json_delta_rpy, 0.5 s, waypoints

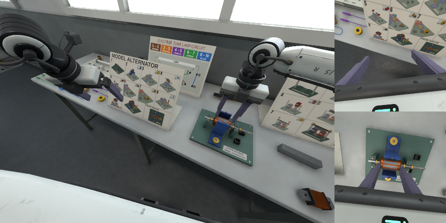R 499 -165 120, 0 1 -100, -26 -97 -1, 58. L 429 342 192, 41 7 -91, 18 -98 0, 128. Base. Head 12 48. Camera 147 17 494, 65 14 -75, 21 -98 0

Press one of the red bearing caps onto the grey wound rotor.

{"right": {"position": {"x": 0.2, "y": -0.6, "z": 31.4}, "rotation": {"roll": -0.1, "pitch": 0.1, "yaw": 0.0}}, "left": {"position": {"x": -0.1, "y": 0.1, "z": 0.2}}, "base": {"forward": -0.2, "left": 0.0, "turn_left": 0.0}}
